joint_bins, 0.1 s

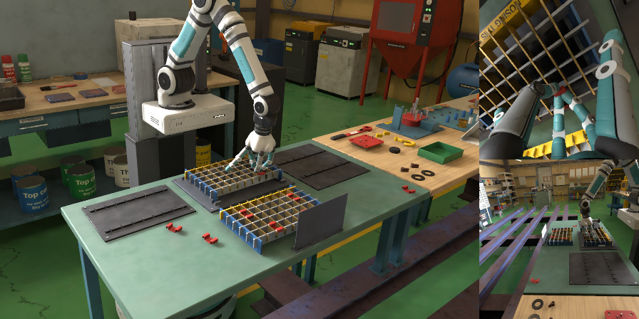R joints -13 25 121 6 44 6, 447 109 66, -18 3 -98, 98 6 -18, 8, tips 0 -13 148, 100 -33 140, 7 9 147, -7 9 147, -105 -34 137. Torso joints 721. Base. Camera 1483 -751 703, -73 55 -41, 59 81 3

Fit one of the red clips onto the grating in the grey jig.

128 128 129 128 126 128 0 128 128 128 128 128 128 128 128 128 128 128 128 128 128 128 128 128 128 128
